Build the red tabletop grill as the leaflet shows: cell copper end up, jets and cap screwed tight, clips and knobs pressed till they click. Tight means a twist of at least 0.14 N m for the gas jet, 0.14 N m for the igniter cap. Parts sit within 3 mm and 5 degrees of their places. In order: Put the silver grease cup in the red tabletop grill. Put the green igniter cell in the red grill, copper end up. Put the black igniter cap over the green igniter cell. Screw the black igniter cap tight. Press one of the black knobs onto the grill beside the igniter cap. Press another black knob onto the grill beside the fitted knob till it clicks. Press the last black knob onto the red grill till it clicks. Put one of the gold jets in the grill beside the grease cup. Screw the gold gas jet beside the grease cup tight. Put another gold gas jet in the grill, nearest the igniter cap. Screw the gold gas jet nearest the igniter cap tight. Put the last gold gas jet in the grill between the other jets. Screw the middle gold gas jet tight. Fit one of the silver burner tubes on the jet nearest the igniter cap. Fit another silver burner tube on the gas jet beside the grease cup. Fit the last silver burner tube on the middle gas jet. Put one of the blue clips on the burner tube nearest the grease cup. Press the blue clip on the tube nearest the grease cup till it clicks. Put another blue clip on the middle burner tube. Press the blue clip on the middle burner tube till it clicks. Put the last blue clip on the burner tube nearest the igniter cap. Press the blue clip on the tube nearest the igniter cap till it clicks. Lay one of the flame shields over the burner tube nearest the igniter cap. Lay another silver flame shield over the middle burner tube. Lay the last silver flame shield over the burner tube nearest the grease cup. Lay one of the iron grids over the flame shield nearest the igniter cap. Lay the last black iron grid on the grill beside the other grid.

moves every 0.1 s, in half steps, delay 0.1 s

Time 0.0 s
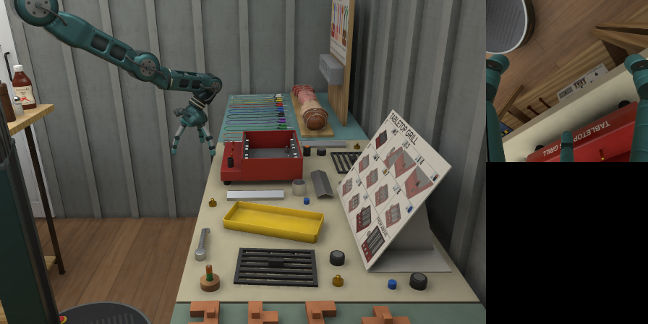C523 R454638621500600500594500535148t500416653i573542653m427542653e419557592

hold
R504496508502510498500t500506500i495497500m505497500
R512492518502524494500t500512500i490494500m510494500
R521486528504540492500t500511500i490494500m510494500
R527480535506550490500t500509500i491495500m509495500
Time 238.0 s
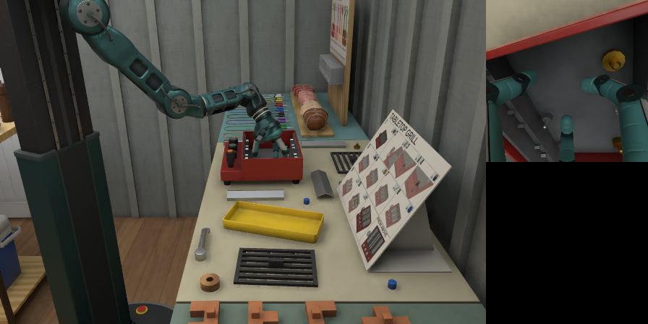C523 R522639587514599503433508574064t500453653i523513652m460523653e447579563

R501430501t500512500i498499500m510494500
R500412494t500512500m511494500
R511414463499508504500t500512500m511494500
R524434426496514510500t500512500m510494500
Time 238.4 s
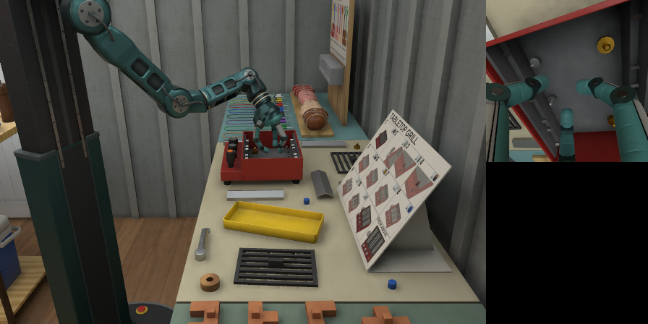C523 R522623587514599503433507574038t500470653i518511652m474515653e448578563

R532460400495516511500t500506498i492495497m507496497
R532482395494514509500t500501500i499500500m501499500
R527496403496512507500t500502499i498499499m503498499
R521498420497508503500t500511496i490494494m513492494
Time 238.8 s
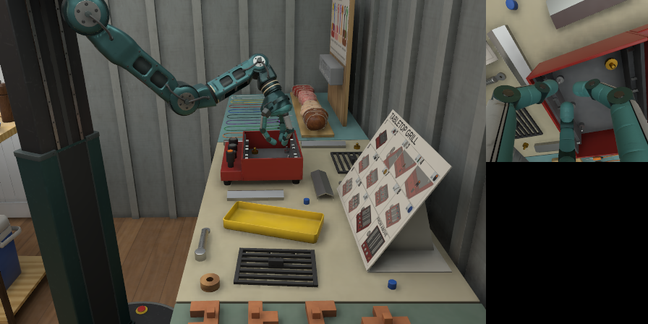C523 R528616567507600499441505581025t500477652i515509651m481511652e455575556

R512498450499506501500t500502500i502501501m501499500
Rt500503499i496498498m505497498
R500500497t500495503i508504504m493504504
hold
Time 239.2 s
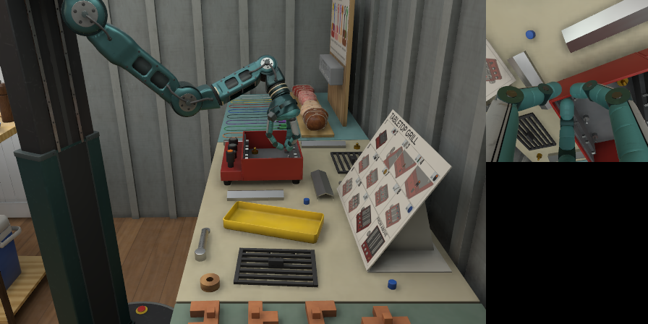C523 R531615558506600498444505583015t500482651i512507650m487508650e457575553

hold
R500500500m498501501 B499500504
B497500511
B495500521
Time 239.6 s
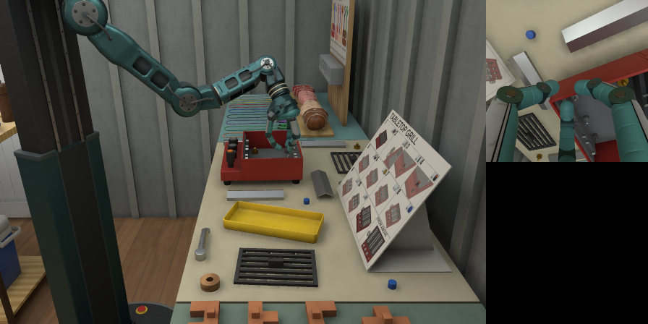C523 R530616559506600498443505582024t500480652i517510652m482510653e456575555

B492500531
R499498504 B490500541
B487499549
B486499557
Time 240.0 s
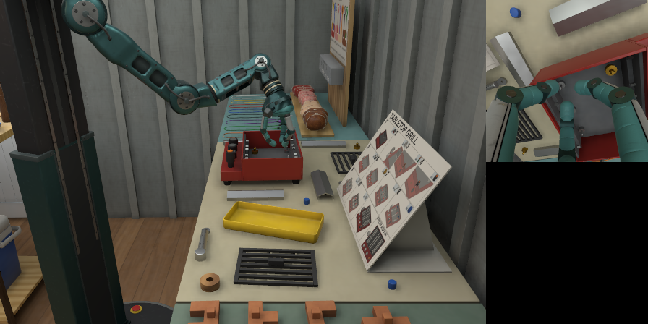C523 R526615572506600498437505577024t500480653i517510652m482510653e453575561

R498500501 B484499563
R498500501500498500500 B482499569
B481499574
B480498579
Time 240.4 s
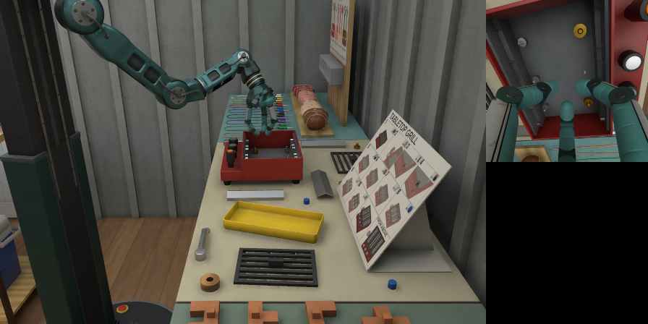C523 R513615600506600499424505565024t500480653i517510652m482510653e442575576

R498500501 B479498582
R498500501 B479498583
B479498583
B479498583
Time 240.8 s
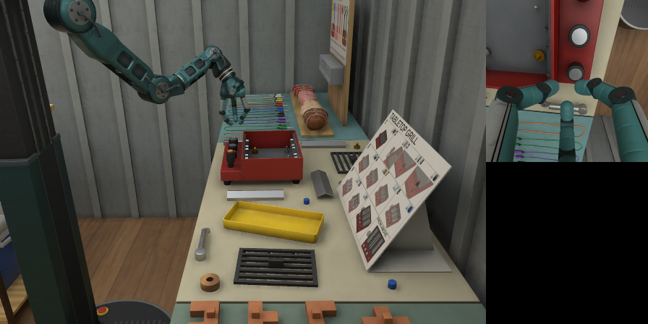C523 R487616632506600501411505544024t500480653i517510652m482510653e425575592

B479498581
B480498579
B481498575
B482499570
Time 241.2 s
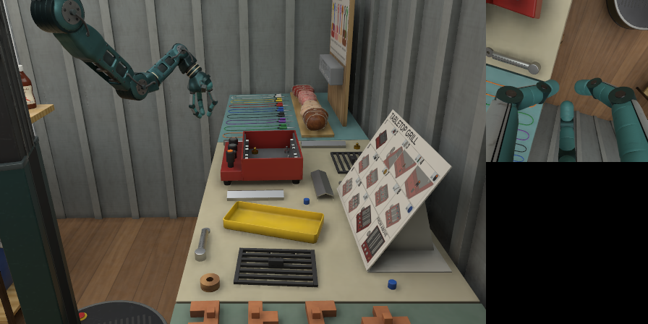C523 R455615657506600502403505522024t500480653i517510652m482510653e404575603

R502500498 B483499564
B485499558
B487499551
B490499541
